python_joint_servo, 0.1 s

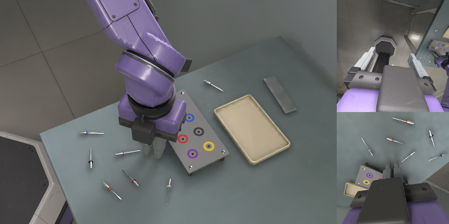R joints 125 -8 -44 111 75 -53 77, 404 -460 871, -1 0 -100, -66 75 0, 11. L joints 140 -14 46 55 14 -105 79, 504 -80 1157, 0 0 -100, 0 -100 0, 94. Torso joints 741. Camera 247 -810 1499, 27 52 -81, 88 -47 0
right.servo_j([2.177, -0.148, -0.767, 1.937, 1.317, -0.926, 1.339])
right.gripper.move(0.011)
left.servo_j([2.446, -0.253, 0.804, 0.959, 0.247, -1.841, 1.380])
left.gripper.move(0.094)
torso.move(0.741)

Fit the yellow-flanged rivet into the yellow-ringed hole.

right.servo_j([2.159, -0.135, -0.755, 1.929, 1.326, -0.903, 1.322])
